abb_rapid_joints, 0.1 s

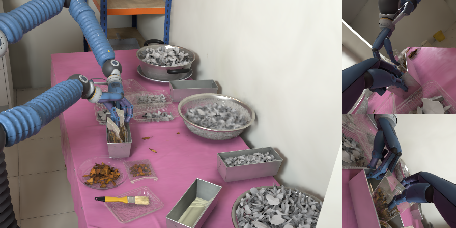R joints 99 3 -96 105 -144 56 -128, 609 356 94, 39 12 -91, 38 88 28, 22, tips 15 23 144, 23 60 142, 6 60 142, -11 61 138. L joints 29 103 -46 127 1 16 76, 536 427 52, 33 -36 -87, -58 66 -48, 1, tips 14 -34 144, 24 -49 143, 6 -51 142, -9 -36 58. Torso joints 238. Camera 1407 -884 955, -37 79 -49, 89 46 6
T_ROB_R: MoveAbsJ [98.6,3.5,-96.1,105.5,-144.2,56.1,-128.4], vmax, fine, tool0;
T_ROB_R: g_MoveTo 22.0;
T_ROB_R: Set_thumb [14.8,22.9,144.4];
T_ROB_R: Set_index [23.0,60.0,142.2];
T_ROB_R: Set_middle [5.7,60.0,141.8];
T_ROB_R: Set_ring [-10.6,60.5,137.8];
T_ROB_L: MoveAbsJ [29.2,103.0,-45.9,127.1,1.0,15.6,75.8], vmax, fine, tool0;
T_ROB_L: g_MoveTo 0.9;
T_ROB_L: Set_thumb [14.3,-34.2,144.1];
T_ROB_L: Set_index [24.0,-48.8,142.6];
T_ROB_L: Set_middle [6.2,-51.3,141.7];
T_ROB_L: Set_ring [-9.2,-36.1,57.8];
Set_torso [237.7];

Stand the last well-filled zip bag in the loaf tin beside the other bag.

T_ROB_R: MoveAbsJ [99.3,3.4,-95.7,105.5,-143.4,56.3,-128.6], vmax, fine, tool0;
T_ROB_R: g_MoveTo 21.7;
T_ROB_R: Set_thumb [14.7,23.2,144.4];
T_ROB_R: Set_index [22.9,59.8,142.1];
T_ROB_R: Set_middle [5.7,59.8,141.7];
T_ROB_R: Set_ring [-10.6,60.0,137.8];
T_ROB_L: MoveAbsJ [29.3,102.9,-46.0,127.0,1.1,15.6,75.7], vmax, fine, tool0;
T_ROB_L: g_MoveTo 0.0;
T_ROB_L: Set_thumb [16.3,-51.2,142.1];
T_ROB_L: Set_index [22.0,-39.8,138.6];
T_ROB_L: Set_middle [6.2,-44.3,137.7];
T_ROB_L: Set_ring [-9.2,-35.1,58.8];
